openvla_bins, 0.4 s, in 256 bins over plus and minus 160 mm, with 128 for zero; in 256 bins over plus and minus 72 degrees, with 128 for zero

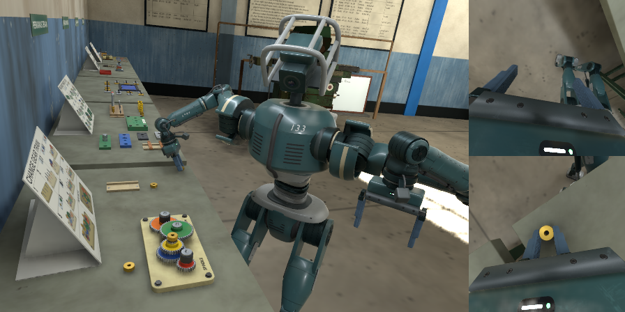R -244 50 1516, 32 89 32, 0 34 -94, 25. L 350 177 784, -9 93 35, -83 -27 50, 110. Base. Camera 607, 10 -93 -34

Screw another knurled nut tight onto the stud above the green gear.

133 109 97 128 124 127 35 128 128 128 128 128 128 255 128 128 128
